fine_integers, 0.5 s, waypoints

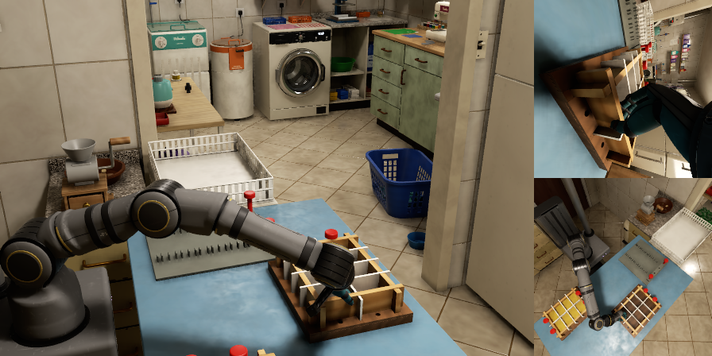R 636 -123 69, 54 5 -84, -3 100 4, 8, tips 13 27 104, 20 48 106, 6 48 105. Base. Camera 190 -1015 752, 28 88 -39, 95 -31 -2
63604,-12297,6875,-298,25685,592,800,1261,2714,10405,1999,4770,10582,552,4778,10517,0,0,0

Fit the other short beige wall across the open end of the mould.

63642,-12291,6634,-283,25638,652,1008,1244,2561,10408,2013,4926,10575,554,4933,10503,8,-34,-9
